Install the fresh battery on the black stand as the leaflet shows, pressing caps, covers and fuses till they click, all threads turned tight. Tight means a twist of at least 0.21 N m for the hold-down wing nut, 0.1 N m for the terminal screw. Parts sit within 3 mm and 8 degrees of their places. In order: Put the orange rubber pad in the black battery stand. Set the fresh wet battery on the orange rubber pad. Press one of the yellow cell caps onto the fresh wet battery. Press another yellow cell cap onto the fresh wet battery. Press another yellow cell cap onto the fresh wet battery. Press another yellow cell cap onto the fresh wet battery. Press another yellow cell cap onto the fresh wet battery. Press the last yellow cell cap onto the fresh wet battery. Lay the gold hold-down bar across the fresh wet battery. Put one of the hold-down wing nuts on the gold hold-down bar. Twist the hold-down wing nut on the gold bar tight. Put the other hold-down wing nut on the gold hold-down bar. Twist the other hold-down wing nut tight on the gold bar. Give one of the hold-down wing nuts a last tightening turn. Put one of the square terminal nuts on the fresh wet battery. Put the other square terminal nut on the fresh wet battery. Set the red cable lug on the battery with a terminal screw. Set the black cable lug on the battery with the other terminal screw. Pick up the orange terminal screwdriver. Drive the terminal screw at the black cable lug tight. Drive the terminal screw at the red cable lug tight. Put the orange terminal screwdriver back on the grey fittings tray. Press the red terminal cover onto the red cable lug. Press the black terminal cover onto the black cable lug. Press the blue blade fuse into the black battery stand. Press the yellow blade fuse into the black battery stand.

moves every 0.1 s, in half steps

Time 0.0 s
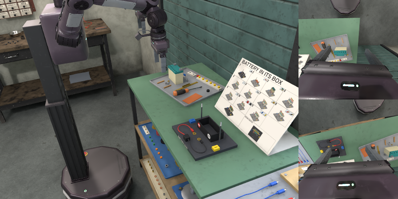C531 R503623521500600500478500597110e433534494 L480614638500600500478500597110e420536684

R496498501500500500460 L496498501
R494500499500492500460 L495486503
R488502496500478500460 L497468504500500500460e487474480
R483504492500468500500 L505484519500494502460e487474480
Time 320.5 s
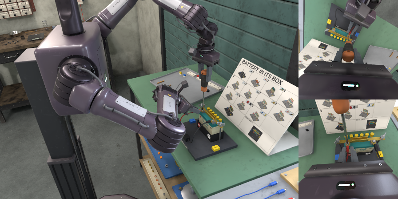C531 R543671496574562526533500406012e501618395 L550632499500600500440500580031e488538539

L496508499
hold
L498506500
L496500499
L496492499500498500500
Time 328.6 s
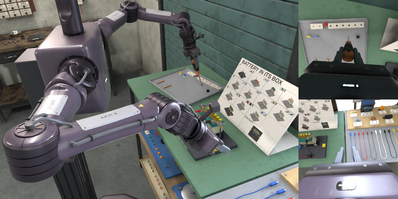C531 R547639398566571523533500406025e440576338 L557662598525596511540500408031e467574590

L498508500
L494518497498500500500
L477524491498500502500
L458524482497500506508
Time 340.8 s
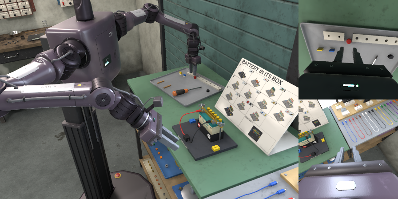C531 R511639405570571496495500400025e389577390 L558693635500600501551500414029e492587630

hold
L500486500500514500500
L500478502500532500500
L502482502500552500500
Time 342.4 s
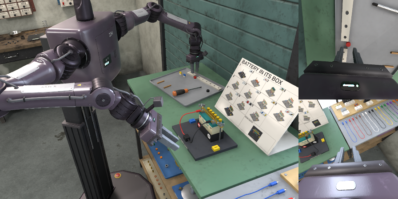C531 R511639405570571496495500400025e389577390 L561692638500600500415500448029e497586627

L498502500
hold
hold
hold
hold
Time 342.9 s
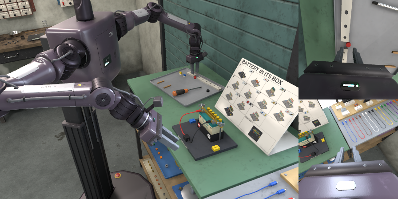C531 R511639405570571496495500400025e389577390 L561693638500600500414500449029e497586627

L498518498
L498536498
L498538500
L498532500
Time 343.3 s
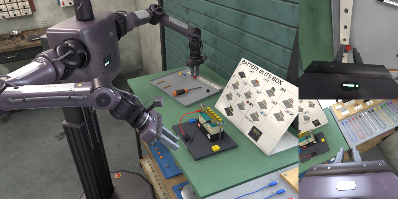C531 R511639405570571496495500400025e389577390 L562700638500600500414500448029e499588625

L498518500
L498504498
hold
L496496499500502500471
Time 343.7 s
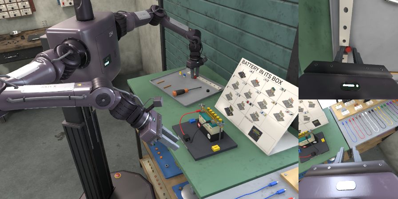C531 R511639405570571496495500400025e389577390 L562701638500600500414500449029e500589624

hold
L498498500
hold
hold
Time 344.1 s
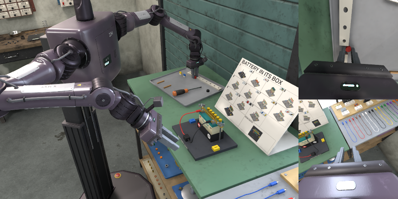C531 R511639405570571496495500400025e389577390 L562701638500600500414500449018e500589624

hold
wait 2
L496476497
L497450493500498500500
L496432471500490500500
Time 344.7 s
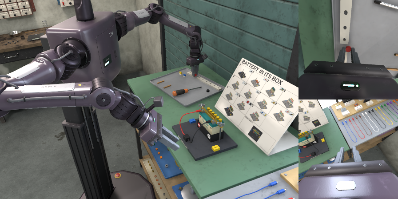C531 R511639405570571496495500400025e389577390 L562695637500600500415500448018e498587626

L492428444500484500500
L487444417500478500500
L486464399500472500500
L487476393500470500500
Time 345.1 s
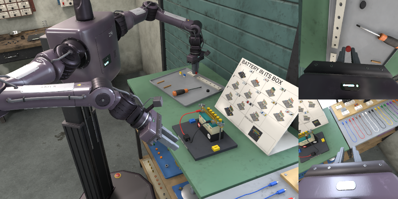C531 R511639405570571496495500400025e389577390 L560684618501600500426501433018e493584630

L489478393500470500500
L487478391500470500500
L487476391498470502500
L487476393498468500500
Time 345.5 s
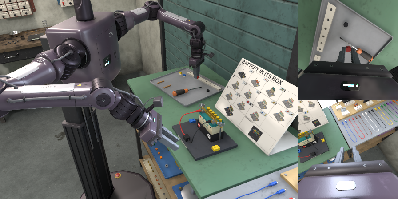C531 R511639405570571496495500400025e389577390 L558679594500600500443500418018e496583628

L485478395500468500500
L487478395500470500500e542490463
L487478393498470500500e544484458
L487478393498470500500e547488452
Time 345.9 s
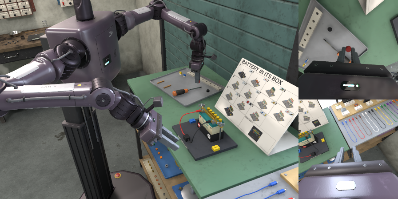C531 R511639404570571496495500400025e389576390 L555675571501600500463500407018e504581621

L487476395500470500500e548492446
L487478393500468502500e551482437
L487478395500468502500e551474428
L489476393500470500500e547470422
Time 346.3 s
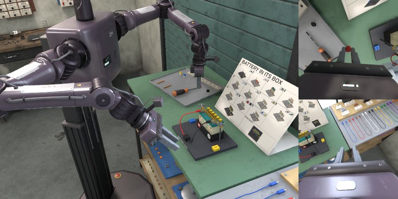C531 R511639404570571496495500400025e389576390 L553670547500600501485500401018e514577608

L487478395500470500500e542470419
L487476395498470500500e536474414
L489476395498470500500e531474409
L487482395500468500500e526476405
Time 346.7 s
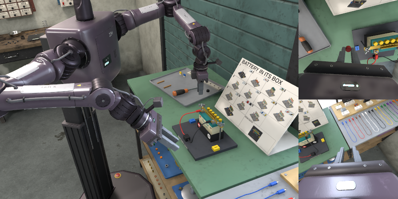C531 R511639404570571496495500400025e389576390 L550665524500600500508500400018e522571590

L489486395500468498500e520486404
L489490395498470498500
L487496403498472500500e509502406
L490506430500480500500e503496424
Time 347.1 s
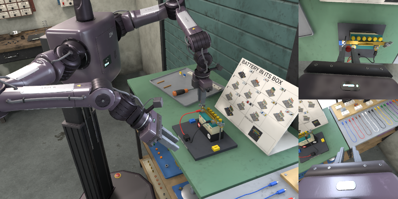C531 R511639404570571496494500400025e389577390 L548664501500600501530501404018e526569570

L494510459498488500500e501502452
L498508486498494500500e501506478
L500502500
hold
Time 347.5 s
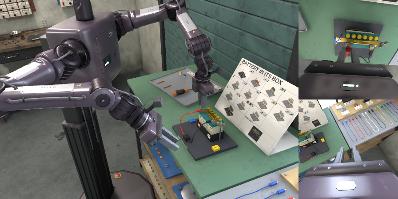C531 R511639404570571496495500400025e389576390 L548666498500600500533500406018e526569564

hold
hold
hold
L498512502
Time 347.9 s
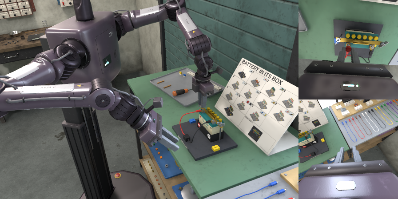C531 R511639404570571496495500400025e389576390 L548666497500600500533500406018e526569564

L498526502
L497528504
L497520504
L498518502
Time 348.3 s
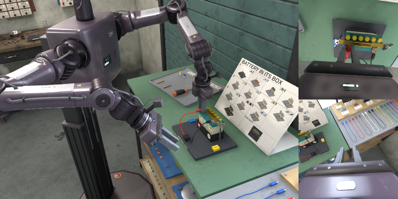C531 R511639404570571496495500400025e389576390 L548671498500600500533500406018e526572563

L498518500
L496524499
L496530499
L496532499
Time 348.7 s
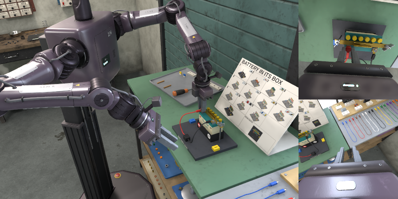C531 R510639405570571496495500400025e389576390 L548671498502600500534500406018e526573562

hold
hold
hold
L496522499
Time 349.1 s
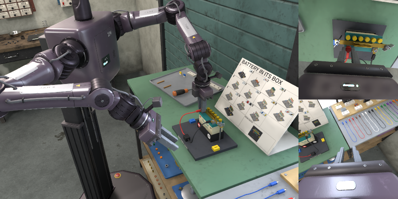C531 R510639404570571496495500400025e390577390 L548672498501600501534500406018e526573562

L496514499
L496504499
L496498499
L496496499
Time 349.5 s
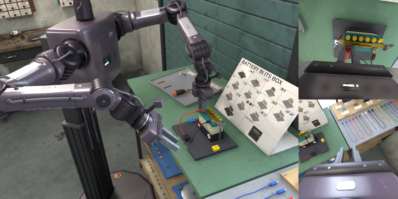C531 R511639404570571496494500400025e389577390 L548672498500600501533501406018e526573562

hold
hold
hold
hold
L496498499498500502512
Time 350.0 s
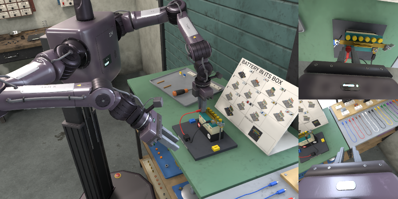C531 R511639404570571496495500400025e389576390 L548672498500600501533501406018e526573563

hold
hold
hold
L500500502500500500500
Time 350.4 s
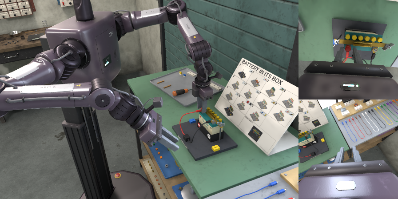C531 R510639404570571496495500400025e389576390 L547672497500600500533500406030e526573563

hold
hold
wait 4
L497498504
hold
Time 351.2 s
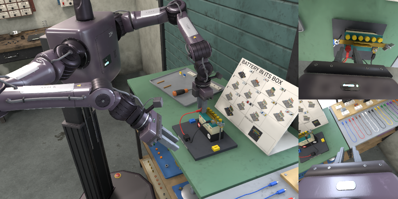C531 R511639404570571496495500400025e389576390 L548672498500600500533500406030e526573563

L499498504
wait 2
L497500504
L497488506
L499466508
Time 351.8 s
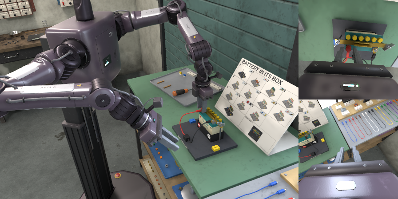C531 R511639404570571496495500400025e389576390 L548671498500600500533500406030e526573563

L506458529
L516472569e495476550
L524490598
L527504607
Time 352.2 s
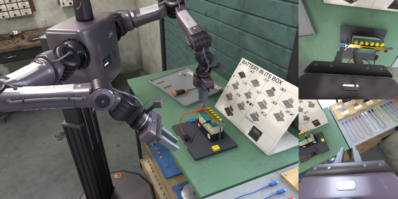C531 R510639404570571496495500400025e389576390 L551665510500600500533500406030e525568575

L529516609
L530524605
L526528603
L526532603
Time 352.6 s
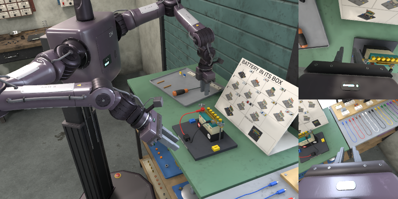C531 R511639404570571496495500400025e389576390 L558670533500600500533500406030e522570591

L526534603e483512548
L528534603e481520550
L528534603e481532548
L526536605
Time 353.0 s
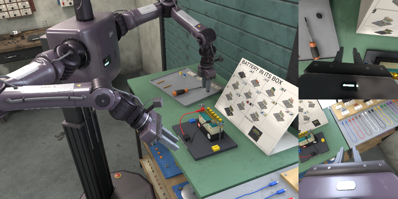C531 R511639404570571496495500400025e389576390 L563676553500600500533500406030e517575603

L526534603e481526538
L526534601e484528530
L526532599e489522519
L527532597e494522515
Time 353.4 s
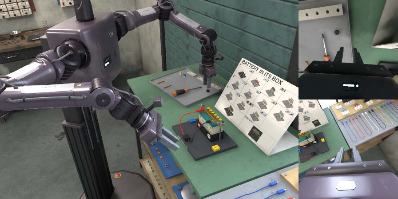C531 R511639404570571496495500400025e389577390 L570685578499600500533500406030e513580610

L521532580e495530505
L511534550e504526499
L505526523500500498500
hold
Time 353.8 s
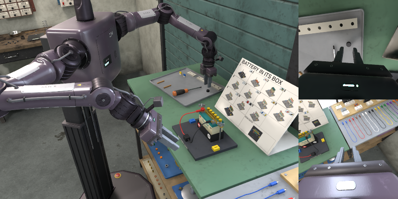C531 R511639405570571496495500400025e389577390 L573693590500600500533500406030e512585611

L498500500
L496498499
hold
hold
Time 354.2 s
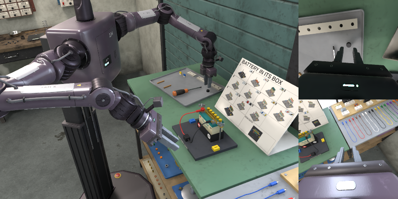C531 R511639404570571496495500400025e389577390 L573693590500600500533500406030e512585612

hold
L498498498
hold
L496498497
hold
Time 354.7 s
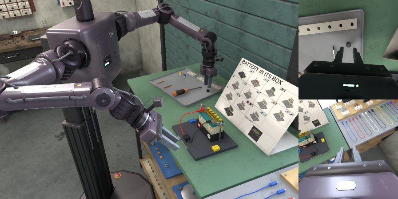C531 R511639404570571496495500400025e389577390 L573693590500600500533500406030e512585611

hold
L498516502
L498534500
L498540500
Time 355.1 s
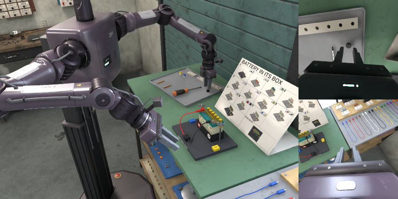C531 R511639404570571496495500400025e389577390 L573697590500600500533500406030e513587610

L500534500
L500518500
L498504500
hold
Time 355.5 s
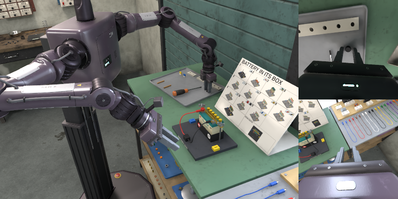C531 R511639404570571496495500400025e389577390 L574701590500600500533500406030e514589609

L496498501500500500471
hold
hold
hold
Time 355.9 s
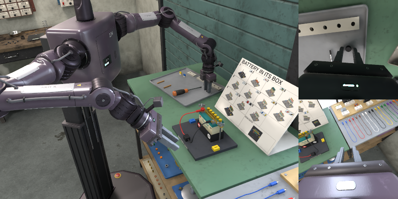C531 R511639404570571496495500400025e389577390 L573701590500600500533500406023e514589609

hold
hold
hold
hold
L498476500
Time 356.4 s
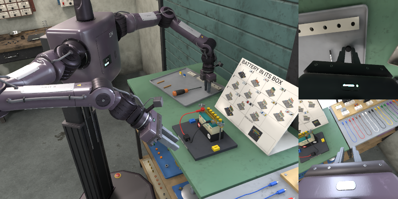C531 R511639404570571496495500400025e389577390 L573701590500600500533500406018e514589609

L497450495
L493430475
L489424450
L485436423
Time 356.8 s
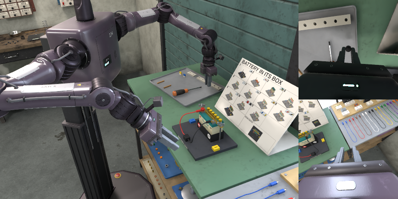C531 R511639405570571496495500400025e389577390 L572686582500600500533500406018e512584612

L481454404e520478473
L482464396
L482466396
L480466398
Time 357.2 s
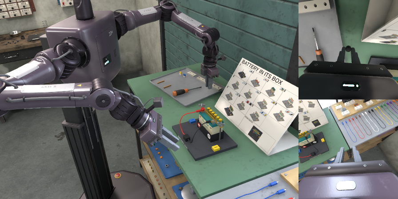C531 R511639404570571496495500400025e389576390 L569678559500600500533500406018e516580605

L480464398
L480466398
L482466398e525482437
L482464398e525474425
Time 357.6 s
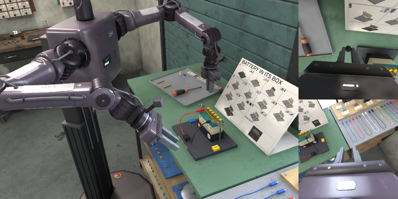C531 R511639404570571496495500400025e389576390 L565671537500600500533500406018e522578594

L482464398e521472422
L480468396e518478418
L480476398e512478413
L480482398e507480406
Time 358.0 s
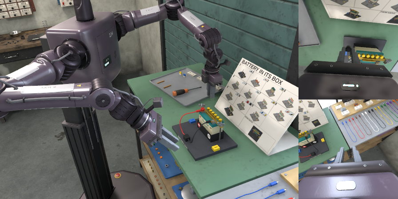C531 R511639404570571496494500400025e389577390 L561665514500600500533500406018e526572577

L482486396
L481492394
L481498394
L482500398
